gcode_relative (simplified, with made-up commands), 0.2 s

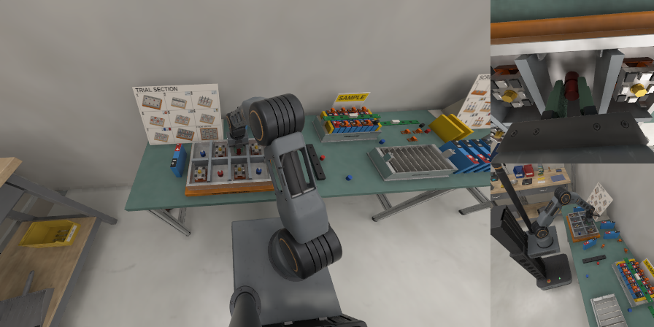R 543 149 76, 2 0 -100, 11 -99 1, 21. Base. Head -5 56. Camera 11 160 718, 56 -5 -83, -9 -100 0

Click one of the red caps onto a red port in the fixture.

G91 G1 X0.3 Y-0.1 Z-5.0 A0.0 B0.0 C0.0 S0.0
